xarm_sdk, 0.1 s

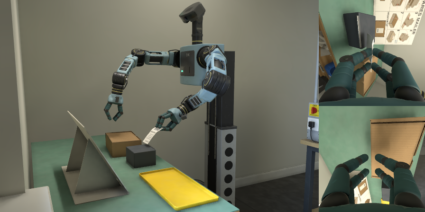R 558 -20 186, 21 0 -98, -98 1 -21, 13, tips 19 -15 131, 19 14 131, -19 15 131, -19 -14 131. L 355 196 159, 86 7 -51, 50 5 86, 0, tips 19 7 130, 19 -5 130, -19 -7 131, -19 4 131. Base. Camera 815 1548 456, -32 -94 -13, -95 32 -1
right.set_servo_cartesian([558.2, -19.7, 186.2, -167.8, -0.1, -90.4])
right.set_gripper_position(95)
right.move_thumb(18.5, -14.6, 131.1)
right.move_index(18.6, 14.2, 130.9)
right.move_middle(-18.6, 14.9, 131.3)
right.move_ring(-18.6, -14.0, 130.7)
left.set_servo_cartesian([354.8, 195.8, 159.1, 120.4, 0.5, 95.2])
left.set_gripper_position(0)
left.move_thumb(18.7, 6.7, 130.0)
left.move_index(18.6, -5.0, 130.4)
left.move_middle(-18.6, -7.2, 130.8)
left.move_ring(-18.6, 4.2, 130.8)
base.move(0.0, 0.0, 0.0)

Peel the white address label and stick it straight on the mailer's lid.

right.set_servo_cartesian([558.7, -20.4, 185.9, -167.8, -0.1, -90.4])
right.set_gripper_position(97)
right.move_thumb(18.5, -14.2, 130.7)
right.move_index(18.6, 14.0, 130.9)
right.move_middle(-18.6, 14.2, 131.1)
left.set_servo_cartesian([375.7, 135.4, 169.9, 117.5, 0.1, 94.2])
left.move_thumb(18.7, -1.4, 126.4)
left.move_index(18.6, 9.7, 123.1)
left.move_middle(-18.6, 9.3, 122.9)
left.move_ring(-18.6, -10.4, 122.5)
base.move(0.1, -0.2, 0.0)
